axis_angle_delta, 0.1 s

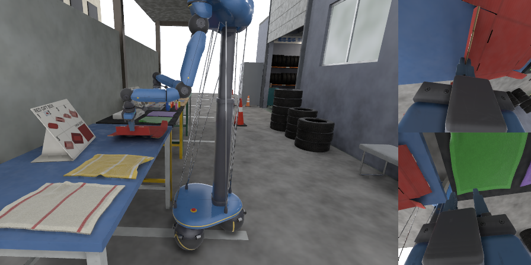R 439 -441 994, 0 -1 -100, 1 -100 1, 40. L 473 232 906, 1 -32 -95, 2 -95 32, 2. Base. Camera 84 1505 1232, -2 -97 -26, -100 1 3

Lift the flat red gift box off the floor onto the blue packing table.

right position: 0.0 0.0 0.0
left position: 0.0 -0.2 -1.5; rotation: 1.00 0.08 0.00 5.7; gripper: 0.0
base: 0.0 0.0 0.0
